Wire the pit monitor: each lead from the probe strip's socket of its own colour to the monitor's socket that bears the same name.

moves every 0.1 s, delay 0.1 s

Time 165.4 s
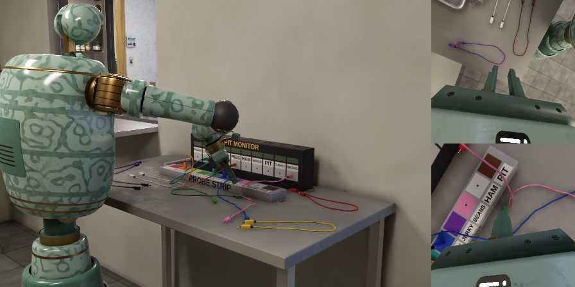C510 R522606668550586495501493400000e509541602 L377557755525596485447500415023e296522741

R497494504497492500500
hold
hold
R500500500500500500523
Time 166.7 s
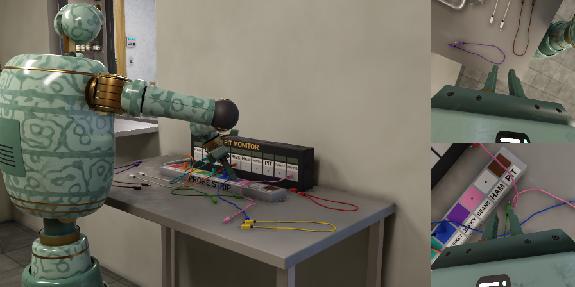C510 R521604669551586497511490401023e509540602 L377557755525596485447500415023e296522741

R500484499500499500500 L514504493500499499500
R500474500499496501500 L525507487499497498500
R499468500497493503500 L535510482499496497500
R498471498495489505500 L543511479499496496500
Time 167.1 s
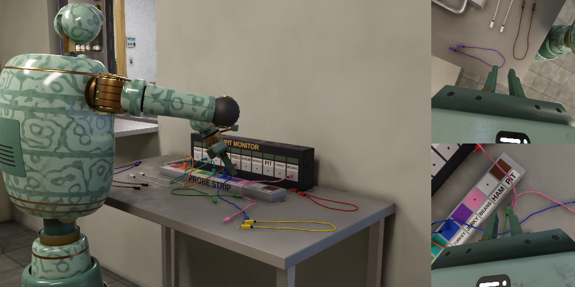C510 R521598669550586498514489402023e510536601 L383559752527595485449501414023e299521743

R498480496494485506500 L547513477499496496500
R498486492494483507500 L549513476499496496500
R497487489495483507500 L549513475498495495500e537494517
R495489487495483506500 L549513475498495495500e539495516
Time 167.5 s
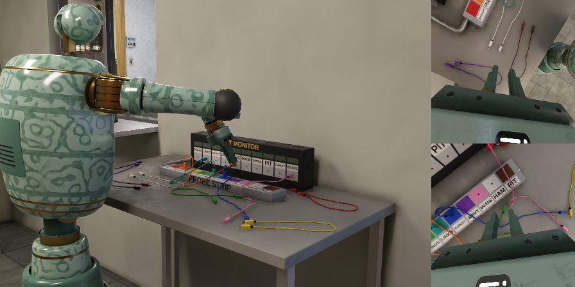C510 R520588668543590500535484408023e511531597 L402565743532594485454501411023e312518750

R495489486495483506500 L549513476499495495500e545496514
R496490486496483506500 L550513477499496495500
R496488487497483506500 L550513476498496495500
R495490485496482505500 L549514475498495495500
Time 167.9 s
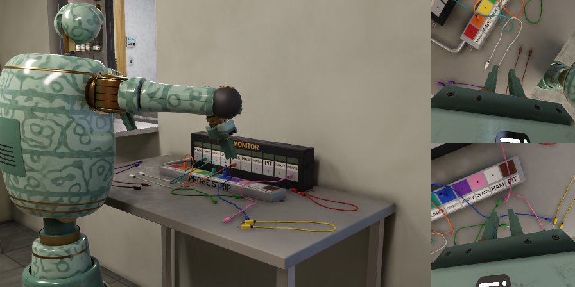C510 R518583662534594505559482421023e510529588 L423571733539591485460502408023e331516757

R496489486497482505500 L548513476498495495500
R495489486498482505500 L545512478498496496500
R495488486498482505500 L539511481498496496500
R495488486498482505500 L529507486
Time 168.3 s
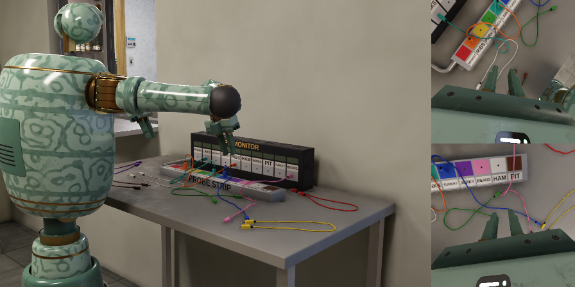C510 R516579656525596509579484440023e509528579 L443577722544588485466501406023e352519758

R495489487498482505500 L519504490500498498500
R495489486499481504500 L509502495
R495489486500481504500
R495488486500482504500
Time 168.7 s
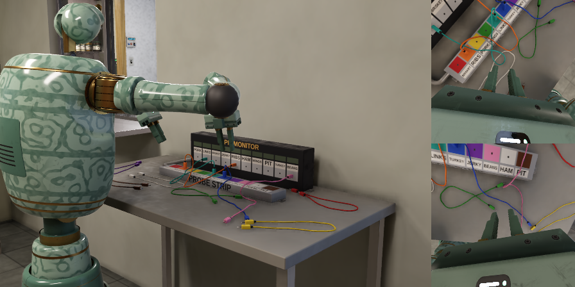C510 R514574650516598512593489465023e507526571 L453579718547587486469501405023e362521757

R495488486500482504500
R496488486501481504500
R496489486501481504500
R496489486502482504500
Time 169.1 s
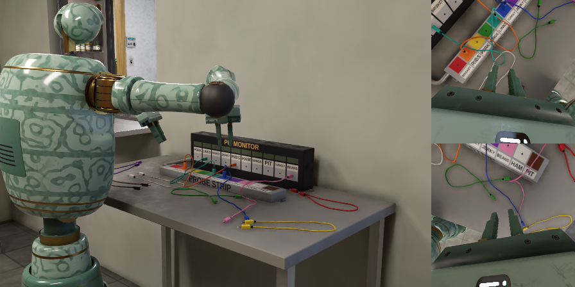C510 R512569644507598516600495492023e504525564 L453579718547587486469501405023e362521757

R495488487502482503500
R495488486503482503500
R495488486503481503500
R496488486504481503500
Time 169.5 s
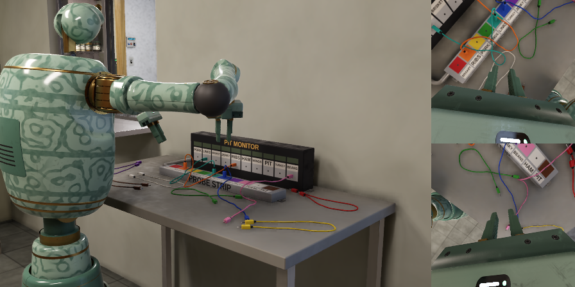C510 R510564638497598520598499519023e501524557 L453579718547587486469501405023e362521757

R496488487504482502500
R496490488504485502500
R496492490503487502500
R497493492502489501500
